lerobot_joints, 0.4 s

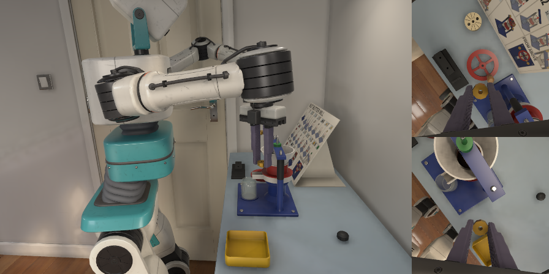R joints 98 33 -94 112 -84 88 -137, 398 -101 200, 1 0 -100, 59 -81 1, 29. L joints 120 38 -125 97 112 -73 103, 481 214 207, 0 0 -100, 81 -58 0, 29. Torso joints 367. Base. Camera 186 -839 495, 6 96 -27, 99 -8 -6
{"right_j1.pos": 97.9, "right_j2.pos": 32.6, "right_j3.pos": -94.0, "right_j4.pos": 112.0, "right_j5.pos": -84.2, "right_j6.pos": 87.9, "right_j7.pos": -137.1, "right_grip.pos": 22, "left_j1.pos": 119.8, "left_j2.pos": 38.0, "left_j3.pos": -125.2, "left_j4.pos": 97.2, "left_j5.pos": 112.2, "left_j6.pos": -72.5, "left_j7.pos": 102.7, "left_grip.pos": 22, "t1.pos": 367.3, "forward.pos": 0.0, "left.pos": 0.0, "turn_left.pos": 0.0}

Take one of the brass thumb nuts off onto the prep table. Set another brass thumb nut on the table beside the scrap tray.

{"right_j1.pos": 89.9, "right_j2.pos": 36.9, "right_j3.pos": -101.3, "right_j4.pos": 120.2, "right_j5.pos": -95.8, "right_j6.pos": 80.5, "right_j7.pos": -134.3, "right_grip.pos": 0, "left_j1.pos": 115.3, "left_j2.pos": 51.7, "left_j3.pos": -126.7, "left_j4.pos": 100.4, "left_j5.pos": 103.0, "left_j6.pos": -71.9, "left_j7.pos": 61.8, "left_grip.pos": 0, "t1.pos": 367.0, "forward.pos": 0.0, "left.pos": 0.0, "turn_left.pos": 0.0}
